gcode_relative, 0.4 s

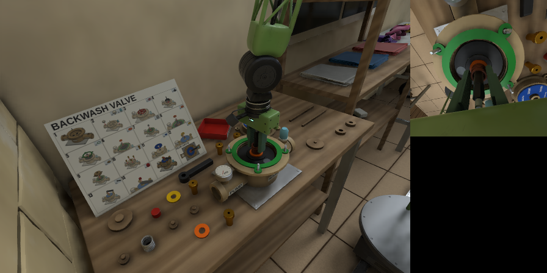R 805 48 105, 0 0 -100, 62 -79 0, 30. Base. Camera 911 567 529, 7 -82 -57, -99 -1 -11

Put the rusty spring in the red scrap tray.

G91 G1 X-0.1 Y-0.3 Z24.6 A0.0 B0.0 C0.0 S22.0
